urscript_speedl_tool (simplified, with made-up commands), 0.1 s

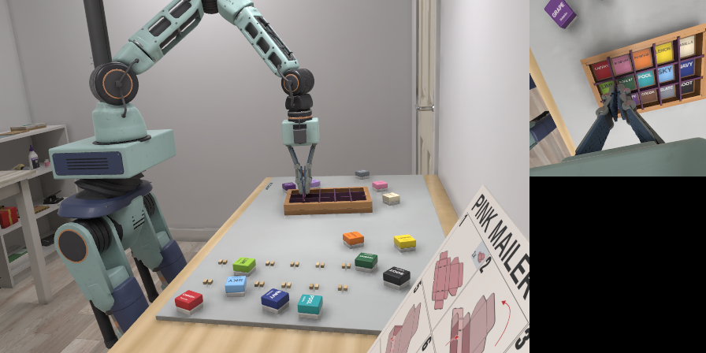R 81 335 1191, 0 100 0, 99 0 -13, 2. Base. Camera 401, -2 24 97, 100 8 0

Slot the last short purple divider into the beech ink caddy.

speedl(in_tool([0.004, 0.000, 0.030, 0.00, 0.00, 0.00]), a=5)
rq_move(255)
set_base([0.000, 0.000, 0.00])
